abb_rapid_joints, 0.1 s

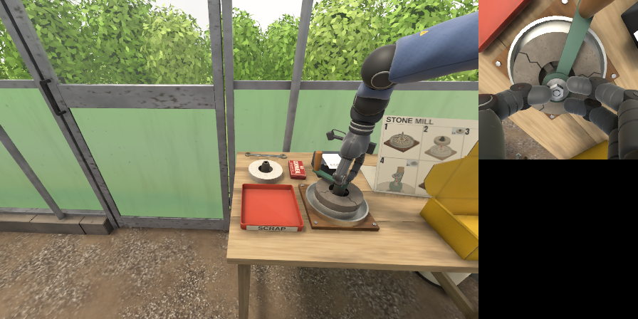R joints 141 36 -141 116 -59 29 -163, 691 -274 922, 0 0 -100, 79 -61 0, 16, tips 0 -20 157, 15 19 160, -15 18 160. Torso joints 495. Base. Head 7 32. Camera 144 5 1332, 84 10 -54, 12 -99 0
MoveAbsJ [141.1,35.8,-140.9,115.6,-59.3,28.6,-162.8], vmax, fine, tool0;
g_MoveTo 15.8;
Set_thumb [0.0,-19.6,157.3];
Set_index [15.2,19.4,160.5];
Set_middle [-15.2,18.0,160.1];
Set_torso [494.8];
Set_base [0.0,0.0,0.0];
Set_head [6.9,32.4];

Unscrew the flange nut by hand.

MoveAbsJ [141.0,35.7,-140.8,115.7,-59.2,28.6,-162.4], vmax, fine, tool0;
g_MoveTo 0.9;
Set_thumb [0.0,-16.9,156.5];
Set_index [15.2,14.4,158.5];
Set_middle [-15.2,13.3,157.9];
Set_base [-0.1,0.0,0.0];
